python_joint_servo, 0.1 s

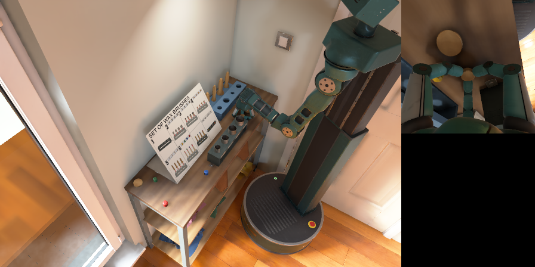R joints 69 8 97 -31 -79 -129, 163 -380 3, 0 0 -100, 52 86 0, 20, tips 0 -19 135, 16 9 135, -15 9 135. Torso joints 731. Base. Camera 915 521 1233, -30 -56 -77, -89 46 1
arm.servo_j([1.211, 0.132, 1.694, -0.543, -1.382, -2.258])
arm.gripper.move(0.020)
arm.move_thumb(0.000, -0.019, 0.135)
arm.move_index(0.016, 0.009, 0.135)
arm.move_middle(-0.015, 0.009, 0.135)
torso.move(0.731)
base.move(0.000, 0.000, 0.000)

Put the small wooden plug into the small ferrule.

arm.servo_j([1.176, 0.179, 1.773, -0.528, -1.503, -2.338])
arm.gripper.move(0.006)
arm.move_thumb(0.000, -0.012, 0.131)
arm.move_index(0.005, 0.003, 0.127)
arm.move_middle(-0.005, 0.003, 0.128)
